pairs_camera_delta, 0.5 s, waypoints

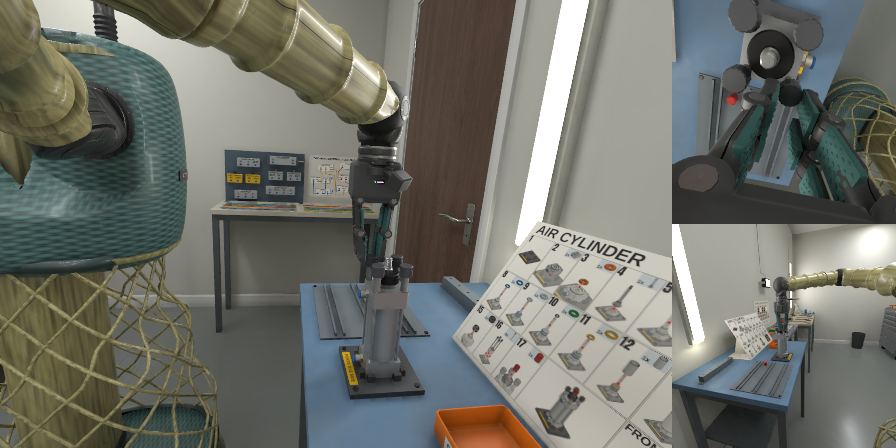R 59 42 538, -6 97 23, -99 -3 -12, 20. Base. Camera 376, 6 -97 -22

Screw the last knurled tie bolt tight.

position x=+11 y=+2 z=-2 rotation rx=-1.8 ry=+32.1 rz=+7.5 grip=+15 | base forward=+0 left=+0 turn_left=+0.0
